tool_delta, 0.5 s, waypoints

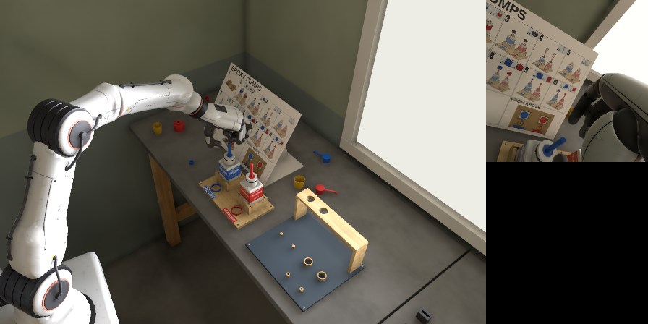R -52 924 1086, 8 100 3, 96 -9 26, 32, tips 22 29 160, 22 104 161, 9 61 105, -14 57 92, -31 57 82. Base. Camera 1942, -1 68 73, 100 1 0

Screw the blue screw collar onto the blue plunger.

R562425455500483444501t500500500i500500500m500500500r499500502l501500502
